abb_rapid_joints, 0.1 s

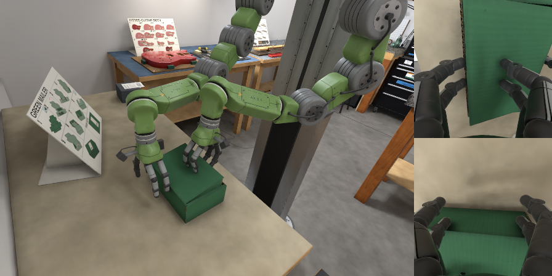R joints -12 30 14 46 153 108 -112, 605 -53 65, 0 14 -99, -1 -99 -14, 111, tips 19 -63 147, 18 63 147, -18 63 147, -18 -63 147. L joints -30 -15 53 67 38 -122 -110, 453 4 105, 13 0 -99, 99 -1 13, 49, tips 19 32 146, 18 -33 146, -18 -33 147, -18 35 146. Torso joints 800. Base. Camera 856 446 611, -57 -60 -56, -76 64 9
T_ROB_R: MoveAbsJ [-11.8,30.3,14.3,46.3,153.3,107.9,-111.9], vmax, fine, tool0;
T_ROB_R: g_MoveTo 110.6;
T_ROB_R: Set_thumb [18.6,-63.4,146.9];
T_ROB_R: Set_index [18.4,63.2,147.0];
T_ROB_R: Set_middle [-18.4,62.8,146.8];
T_ROB_R: Set_ring [-18.4,-62.6,146.9];
T_ROB_L: MoveAbsJ [-29.8,-15.5,52.7,67.5,38.1,-121.5,-109.8], vmax, fine, tool0;
T_ROB_L: g_MoveTo 48.6;
T_ROB_L: Set_thumb [18.5,32.0,146.4];
T_ROB_L: Set_index [18.4,-32.6,146.3];
T_ROB_L: Set_middle [-18.4,-33.1,146.6];
T_ROB_L: Set_ring [-18.4,35.1,146.4];
Set_torso [800.4];
Set_base [0.0,0.0,0.0];

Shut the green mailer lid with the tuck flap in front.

T_ROB_R: MoveAbsJ [-11.8,30.3,14.3,46.3,153.3,108.0,-111.9], vmax, fine, tool0;
T_ROB_R: g_MoveTo 110.7;
T_ROB_R: Set_thumb [18.6,-63.3,146.9];
T_ROB_R: Set_index [18.4,63.4,146.9];
T_ROB_R: Set_middle [-18.4,63.0,146.8];
T_ROB_R: Set_ring [-18.4,-63.3,147.2];
T_ROB_L: MoveAbsJ [-27.4,-9.7,53.1,57.8,46.3,-127.8,-107.6], vmax, fine, tool0;
T_ROB_L: g_MoveTo 32.3;
T_ROB_L: Set_thumb [18.5,25.0,145.4];
T_ROB_L: Set_index [18.4,-21.6,144.3];
T_ROB_L: Set_middle [-18.4,-22.1,144.6];
T_ROB_L: Set_ring [-18.4,21.1,144.4];
Set_base [0.0,-0.1,0.0];
